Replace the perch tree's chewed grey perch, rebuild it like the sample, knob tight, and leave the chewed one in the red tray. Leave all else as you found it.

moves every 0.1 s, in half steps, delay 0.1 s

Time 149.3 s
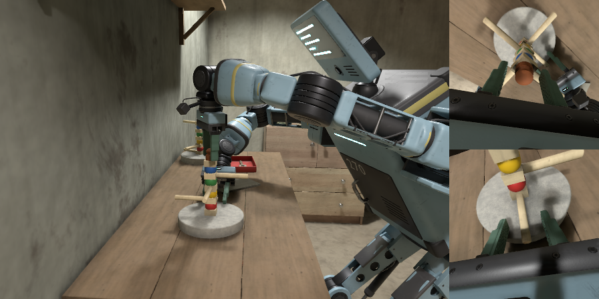C513 R494602498488553416401500514053e538544606 L491560481500600500464500593053e549516431

R502468525 L506436498500496500500
R508462548 L523438484500486500500
R512462567 L540454470500478500500
R511462577 L557472456500472500500
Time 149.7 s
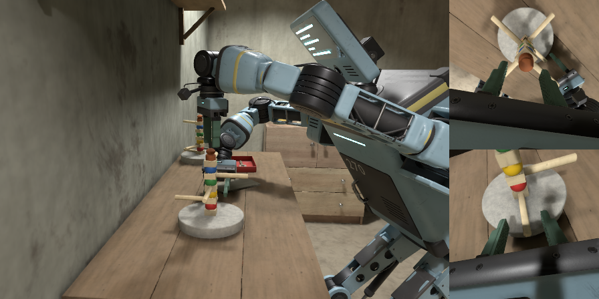C513 R495597504488554417401500514053e542541611 L493550479500600500459500591053e551511431

R513464576 L569486448499468498500
R511472558 L574494445499468498500
R506482537 L569498448500472500500
R501492516 L552502460502478499500
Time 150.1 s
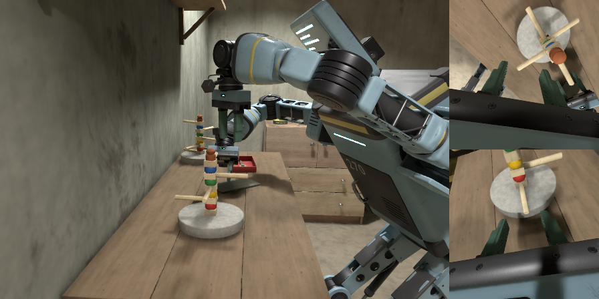C513 R497589519488554417401500515053e553540622 L507545469499600499440500580053e557505412

L534502475501486497500e521488467
R498502501 L515502490499494498500
hold
L500500500
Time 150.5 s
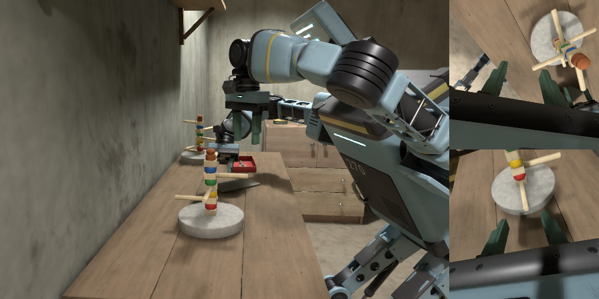C513 R497588521488554417401500514053e555540623 L515545463500600500431500573053e561502403

hold
hold
hold
hold
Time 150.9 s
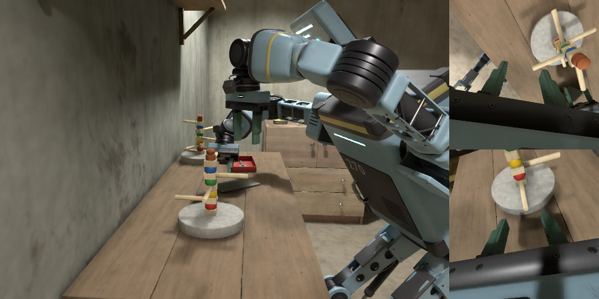C513 R497588521488554417401500514053e555540623 L515545463500600500431500573053e561502403

L500500500
hold
hold
hold
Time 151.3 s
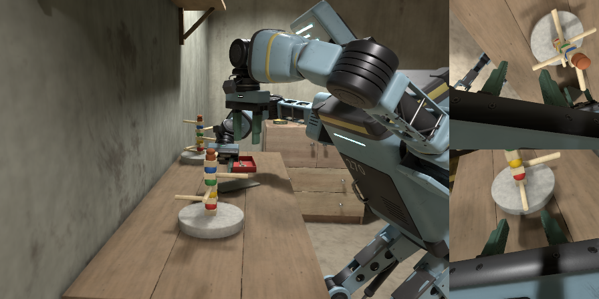C513 R497588521488554417401500514053e555540623 L515545463500600500432500573053e561502403

done
